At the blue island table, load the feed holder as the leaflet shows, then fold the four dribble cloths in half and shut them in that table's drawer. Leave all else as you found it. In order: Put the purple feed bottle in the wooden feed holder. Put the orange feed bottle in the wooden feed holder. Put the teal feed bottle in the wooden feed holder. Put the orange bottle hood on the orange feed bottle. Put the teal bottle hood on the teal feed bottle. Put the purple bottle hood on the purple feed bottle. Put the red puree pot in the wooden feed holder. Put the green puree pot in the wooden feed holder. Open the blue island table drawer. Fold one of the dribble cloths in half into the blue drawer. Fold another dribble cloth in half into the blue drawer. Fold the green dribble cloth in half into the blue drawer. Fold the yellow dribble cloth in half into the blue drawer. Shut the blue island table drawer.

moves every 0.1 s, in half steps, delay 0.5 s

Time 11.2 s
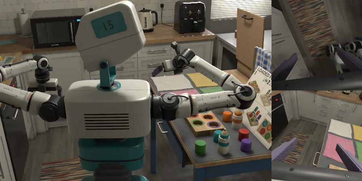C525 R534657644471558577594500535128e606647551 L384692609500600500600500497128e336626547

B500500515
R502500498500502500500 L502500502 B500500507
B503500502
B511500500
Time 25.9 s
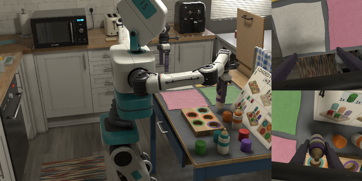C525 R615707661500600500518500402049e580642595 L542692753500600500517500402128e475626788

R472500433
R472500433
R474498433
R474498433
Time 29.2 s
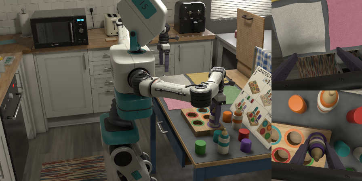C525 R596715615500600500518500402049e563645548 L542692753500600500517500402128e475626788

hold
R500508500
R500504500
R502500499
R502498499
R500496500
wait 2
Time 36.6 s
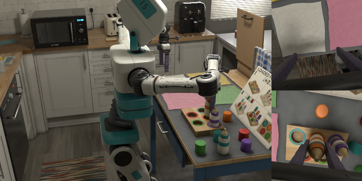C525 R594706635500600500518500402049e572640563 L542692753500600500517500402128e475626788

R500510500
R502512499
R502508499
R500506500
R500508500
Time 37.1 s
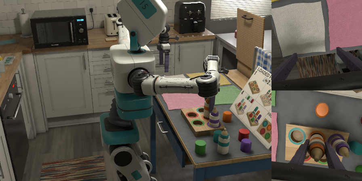C525 R593707634500600500518500402049e572641562 L542692753500600500517500402128e475626788

R500512500
R500514500
R498514501
R500514500
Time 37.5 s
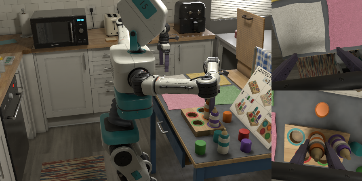C525 R593710634500600500518500402049e572642562 L542692753500600500517500402128e475626788

R500514500
R500512500
R500508500
hold
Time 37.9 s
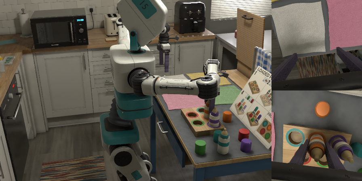C525 R593712634500600500518500402049e572643562 L542692753500600500517500402128e475626788

hold
R500502500500500500515
hold
R500500500
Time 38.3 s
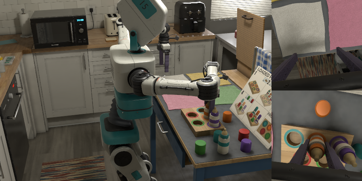C525 R593716634500600500518500402049e572644562 L542692753500600500517500402128e475626788

hold
hold
hold
hold
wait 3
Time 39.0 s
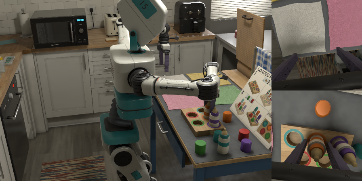C525 R593716634500600500518500402064e572645562 L542692753500600500517500402128e475626788

R482498497
R467494494
R462492493e491488486
R462494493
R460494494
R462492487500500500510
R465486463
R469482439
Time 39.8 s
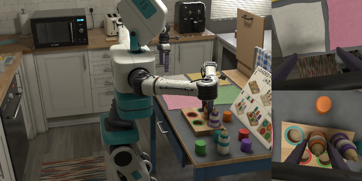C525 R591715634500600500518500402064e572644561 L542692753500600500517500402128e475626788

R486488425
R502496422
R508500422
R510500421
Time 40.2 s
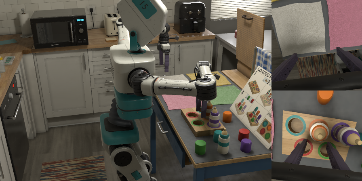C525 R582714632500600500518500402064e570643557 L542692753500600500517500402128e475626788

R510500421
R511500423
R510500421
R510500421
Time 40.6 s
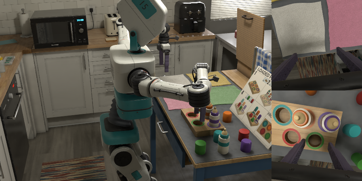C525 R577711619501600500518500402074e559644543 L542692753500600500517500402128e475626788

R510500421
R510500421
R510500421
R511502425
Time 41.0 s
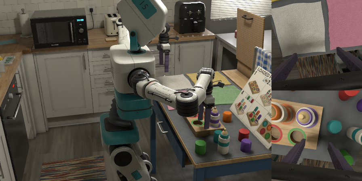C525 R580711599500600501518501402074e545647532 L542692753500600500517500402128e475626788

R521510434
R529518446
R531520473
R530518496
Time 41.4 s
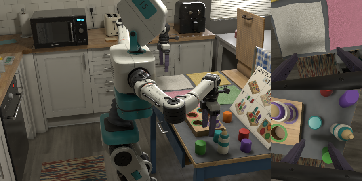C525 R582711581500600501518501402074e532650525 L542692753500600500517500402128e475626788

R532516506
R532514506
R532516506e527492510 Le498500501
R529514505
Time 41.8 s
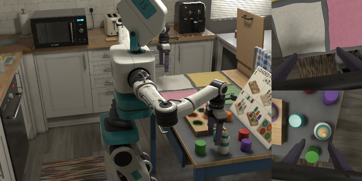C525 R586713567500600501518501402074e525651522 L542692753500600500517500402128e475626788

R518506503
R504504501
hold
R500500500500500500494
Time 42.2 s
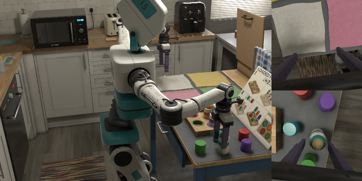C525 R593717567500600500518500402074e531651524 L542692753500600500517500402128e475626788

hold
hold
R500500500500500500494
hold
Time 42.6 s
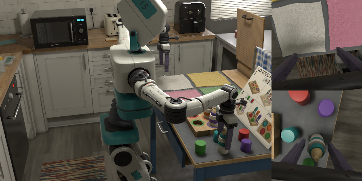C525 R597719567500600500518500402074e534650526 L542692753500600500517500402128e475625788

R500500500500500500494
hold
R500500500500500500494
hold
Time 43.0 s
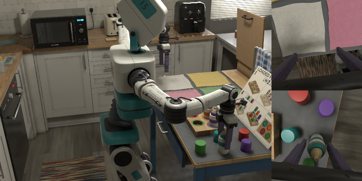C525 R597719567500600500518500402068e535650526 L542692753500600500517500402128e475625788

R500500500500500500494
hold
hold
hold
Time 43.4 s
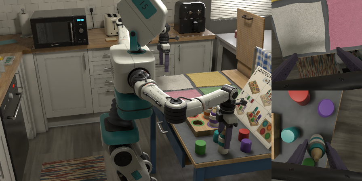C525 R597719567500600500518500402050e535650526 L542692753500600500517500402128e475625788

hold
R500488500
R500474500
R498468501
R496468501
R487464504
R476460510
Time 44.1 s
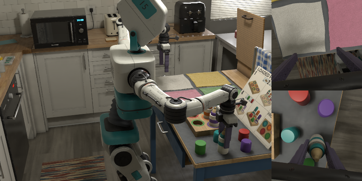C525 R597719567500600500518500402049e535650526 L542692753500600500517500402128e475625788

R470456512
R469460514
R471474526
R471490539
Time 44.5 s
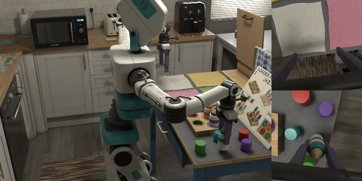C525 R597713567500600500518500402049e534649526 L542692753500600500517500402128e475625788

R473496547
R473496551500500500500
R478498566
R481500584e548482524
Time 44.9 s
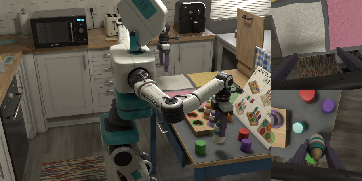C525 R592705569500600500518500402049e532648525 L542692753500600500517500402128e475625788

R484498592e557474532
R484498592
R483500590
R483500590
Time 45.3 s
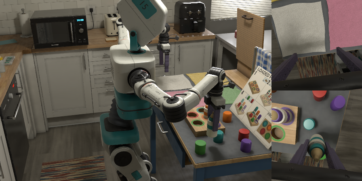C525 R584702580501600499518499402049e534648526 L542692753500600500517500402128e475625788

R483498590
R484498592e559478565
R484500592e555476570
R484498592
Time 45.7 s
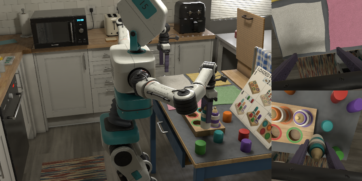C525 R581702599501600499518499402049e547643533 L542692753500600500517500402128e475625788

R483498590
R488500590
R508502594
R530504591
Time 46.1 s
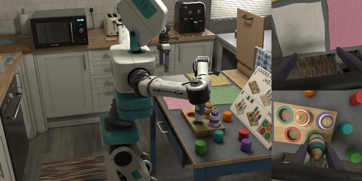C525 R577702619501600499518499402049e561639546 L542692753500600500517500402128e475625788

R542506558e518500555
R547508522e507502521
R549508507e504508505
R544508507e503506510
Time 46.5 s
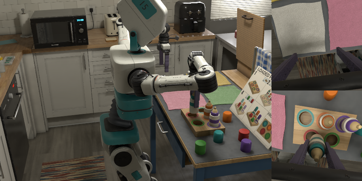C525 R573702639500600499518499402049e572635565 L542692753500600500517500402128e475626788

R531508505
R515510501
R509512501
R509510501
